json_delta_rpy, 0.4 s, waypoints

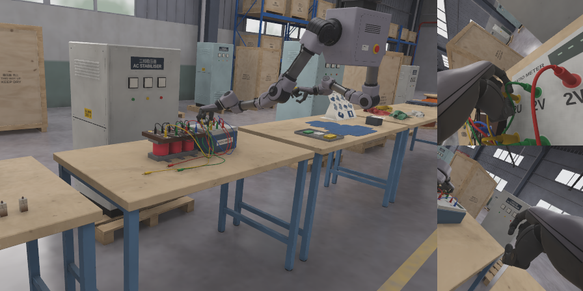R 511 -171 283, 42 43 -80, 61 51 60, 10, tips 15 29 108, 22 64 110, 5 43 75, -11 40 66, -27 38 59. L 557 515 148, -2 38 -92, -77 -59 -23, 0, tips 11 -35 108, 22 -55 111, 5 -45 62, -12 -44 55, -28 -40 51. Base. Camera -1101 1572 552, 79 -56 -26, -57 -82 7

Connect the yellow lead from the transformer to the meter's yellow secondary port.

{"right": {"position": {"x": -0.1, "y": -0.3, "z": 0.1}, "thumb": {"thumb_x": 0.3, "thumb_y": -0.2, "thumb_z": 0.0}, "index": {"index_x": -0.6, "index_y": 0.1, "index_z": 0.2}, "middle": {"middle_x": 0.0, "middle_y": -0.1, "middle_z": 0.5}, "ring": {"ring_x": 0.1, "ring_y": -0.3, "ring_z": 0.5}, "little": {"little_x": -0.2, "little_y": -0.1, "little_z": 0.0}}, "left": {"position": {"x": -4.8, "y": -3.1, "z": -22.3}, "rotation": {"roll": 0.0, "pitch": 0.1, "yaw": 0.1}, "thumb": {"thumb_x": 6.5, "thumb_y": -19.8, "thumb_z": -10.7}, "index": {"index_x": -1.0, "index_y": 19.0, "index_z": -14.0}, "middle": {"middle_x": 0.0, "middle_y": 0.6, "middle_z": 0.5}, "ring": {"ring_x": 0.1, "ring_y": 0.0, "ring_z": 0.1}, "little": {"little_x": 0.3, "little_y": 0.3, "little_z": 0.4}}, "base": {"forward": -0.1, "left": 0.0, "turn_left": 0.0}}
